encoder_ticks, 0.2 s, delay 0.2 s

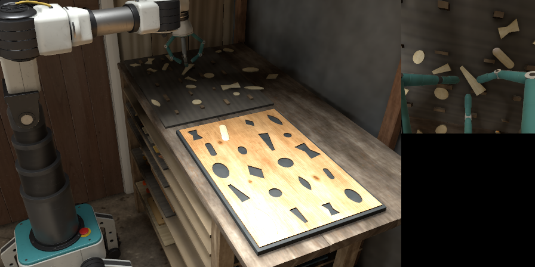R joints 89 -7 -98 69 84 -82 10, 619 187 22, 9 -4 -100, 39 92 0, 42, tips 0 -27 167, 24 13 167, -24 14 168. Torso joints 338. Base. Camera 33 -1200 716, 35 75 -56, 91 -42 0
3064,1966,930,2833,3003,1110,2164,42,0,-27,167,24,13,167,-24,14,168,338,0,0,2048

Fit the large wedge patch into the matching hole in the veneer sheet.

3054,1956,925,2817,2991,1121,2161,43,0,-28,167,24,13,167,-24,14,168,338,0,0,2048
